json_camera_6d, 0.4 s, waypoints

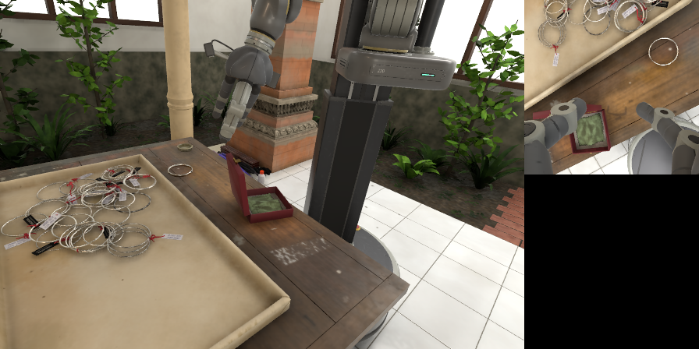R -78 -101 636, -39 90 22, -13 -28 95, 64, tips 0 -45 176, 30 125 157, 0 43 178, -30 125 157. Camera 366, 8 -88 -46
{"arm": {"position": [-0.078, -0.101, 0.636], "rotation": [-0.914, -0.338, -0.226, -0.130, -0.284, 0.950], "gripper": 0.064, "thumb": [0.000, -0.045, 0.176], "index": [0.030, 0.125, 0.157], "middle": [0.000, 0.043, 0.178], "ring": [-0.030, 0.125, 0.157]}}

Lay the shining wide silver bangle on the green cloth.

{"arm": {"position": [-0.154, -0.113, 0.684], "rotation": [-0.926, -0.369, -0.085, 0.042, -0.323, 0.945], "gripper": 0.065, "thumb": [0.000, -0.046, 0.176], "index": [0.030, 0.125, 0.157], "middle": [0.000, 0.042, 0.178], "ring": [-0.030, 0.125, 0.157]}}
